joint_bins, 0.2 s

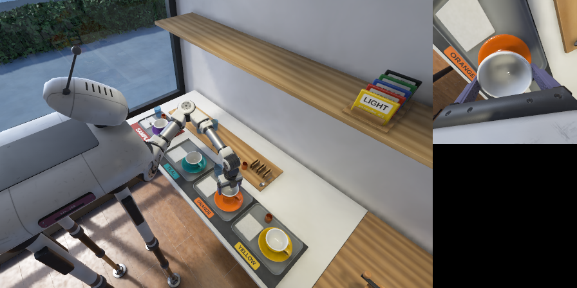R joints -24 104 97 124 82 77 10, 562 -239 116, 0 0 -100, 95 -31 0, 101. Torso joints 635. Base. Camera 87 -672 1123, 46 52 -72, 76 -65 1

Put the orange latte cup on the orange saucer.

133 121 140 128 141 122 133 211 128 128 128 128
